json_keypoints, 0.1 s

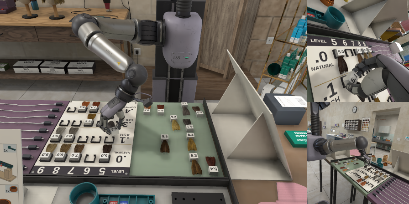R 489 -256 930, -1 0 -100, 48 -88 -1, 23, tips 12 21 104, 19 57 105, 5 57 105, -8 35 50. Base. Camera 1037 -125 1433, -82 0 -58, -1 100 1
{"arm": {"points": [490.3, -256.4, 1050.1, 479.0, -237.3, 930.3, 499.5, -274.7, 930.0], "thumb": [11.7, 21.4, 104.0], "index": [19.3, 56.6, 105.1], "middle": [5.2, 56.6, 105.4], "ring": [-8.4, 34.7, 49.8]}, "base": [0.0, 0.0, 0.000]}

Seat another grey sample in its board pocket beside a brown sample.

{"arm": {"points": [487.5, -274.8, 1038.7, 484.8, -260.6, 918.8, 488.1, -288.3, 918.7], "thumb": [11.7, 26.5, 103.0], "index": [19.7, 54.7, 105.0], "middle": [4.7, 54.0, 105.0], "ring": [-8.3, 34.7, 49.8]}, "base": [-0.2, -0.1, 0.000]}
